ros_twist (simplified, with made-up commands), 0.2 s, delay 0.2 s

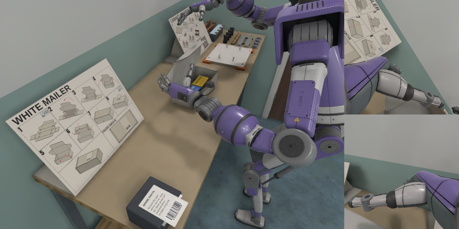R 540 -111 1096, 11 51 -85, 99 3 14, 96, tips 94 -5 94, 21 105 124, 4 116 124, -13 115 119. L 473 198 995, 47 -88 5, -88 -47 0, 96, tips 70 10 112, 21 -104 125, 4 -117 124, -13 -115 119. Base. Camera 139 931 1455, 34 -70 -63, -90 -43 -1

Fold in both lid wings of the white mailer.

right_twist: {linear: {x: 0.007, y: -0.102, z: -0.042}, angular: {x: 0.69, y: -0.11, z: -0.10}}
right_gripper: {position: 0.095}
right_thumb: {thumb_x: 0.028, thumb_y: 0.014, thumb_z: -0.034}
right_index: {index_x: 0.000, index_y: 0.000, index_z: 0.000}
right_middle: {middle_x: 0.000, middle_y: 0.000, middle_z: 0.000}
right_ring: {ring_x: 0.000, ring_y: 0.000, ring_z: 0.000}
left_twist: {linear: {x: 0.175, y: -0.101, z: -0.001}, angular: {x: -0.01, y: -0.01, z: -0.19}}
left_gripper: {position: 0.096}
left_thumb: {thumb_x: 0.019, thumb_y: -0.010, thumb_z: -0.010}
left_index: {index_x: 0.000, index_y: 0.000, index_z: 0.000}
left_middle: {middle_x: 0.000, middle_y: 0.000, middle_z: 0.000}
left_ring: {ring_x: 0.000, ring_y: 0.000, ring_z: 0.000}
cmd_vel: {linear: {x: 0.000, y: 0.000}, angular: {z: 0.00}}
